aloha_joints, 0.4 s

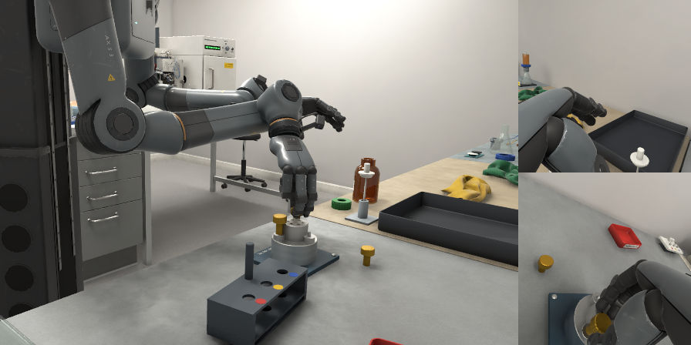R joints 6 8 -39 96 -24 -113 111, 453 -161 97, 0 0 -100, 19 -98 0, 27, tips 17 25 124, 25 68 124, 6 68 124, -13 40 67. L joints -12 34 -24 117 -1 -21 75, 541 152 216, 43 -64 -64, -90 -29 -33, 96, tips 17 13 122, 29 -106 123, 6 -107 125, -18 -107 121. Torso joints 773. Base. Camera 341 -971 337, 4 98 -21, 100 -3 4
[-0.202, 0.588, -0.426, 2.045, -0.024, -0.372, 1.313, 1.00, 0.017, 0.013, 0.122, 0.029, -0.106, 0.123, 0.006, -0.107, 0.125, -0.018, -0.107, 0.121, 0.109, 0.138, -0.677, 1.684, -0.421, -1.969, 1.945, 0.28, 0.017, 0.025, 0.124, 0.025, 0.068, 0.124, 0.006, 0.068, 0.124, -0.013, 0.040, 0.067, 0.773, 0.000, 0.000, 0.000]

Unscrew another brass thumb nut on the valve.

[-0.202, 0.588, -0.426, 2.046, -0.024, -0.372, 1.313, 1.00, 0.017, 0.013, 0.122, 0.029, -0.106, 0.124, 0.006, -0.107, 0.125, -0.018, -0.107, 0.121, 0.107, 0.143, -0.680, 1.689, -0.421, -1.964, 1.937, 0.18, 0.017, 0.031, 0.124, 0.025, 0.066, 0.124, 0.006, 0.063, 0.124, -0.013, 0.040, 0.067, 0.772, 0.000, 0.000, 0.000]
